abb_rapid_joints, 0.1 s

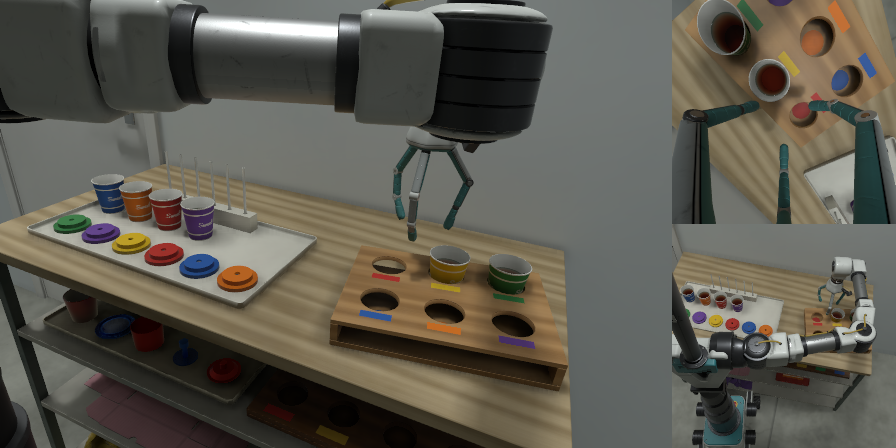R joints 95 85 -95 84 -90 88 71, 454 -564 137, 0 -1 -100, -31 95 -1, 86, tips 0 -49 199, 42 25 199, -43 25 199. Torso joints 374. Base. Camera -289 -568 478, 88 19 -43, 23 -97 5
MoveAbsJ [94.5,84.5,-94.8,83.6,-90.3,88.2,70.7], vmax, fine, tool0;
g_MoveTo 85.6;
Set_thumb [0.0,-49.2,199.1];
Set_index [42.5,24.6,199.5];
Set_middle [-42.7,24.7,199.3];
Set_torso [373.9];
Set_base [0.0,0.0,0.0];

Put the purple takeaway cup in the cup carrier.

MoveAbsJ [93.3,81.3,-93.8,91.0,-90.1,88.1,81.4], vmax, fine, tool0;
g_MoveTo 86.2;
Set_thumb [0.0,-49.4,199.1];
Set_index [43.2,24.3,199.5];
Set_middle [-43.4,24.5,199.2];
Set_base [0.0,-0.2,0.0];
